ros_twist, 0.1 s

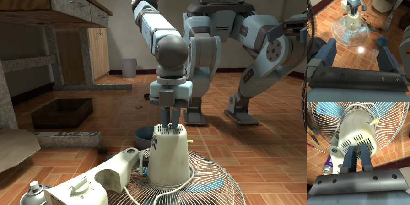R 597 -344 278, 0 0 -100, 33 94 0, 14. L 420 27 488, 32 -85 -42, -93 -36 3, 94. Camera 1040 -376 471, -95 -2 -30, -2 100 -2

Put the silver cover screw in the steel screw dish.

right_twist: {linear: {x: -0.009, y: 0.004, z: 0.003}, angular: {x: 0.00, y: -0.01, z: -2.06}}
right_gripper: {position: 0.014}
left_twist: {linear: {x: 0.000, y: 0.000, z: 0.000}, angular: {x: 0.00, y: 0.00, z: 0.00}}
left_gripper: {position: 0.094}
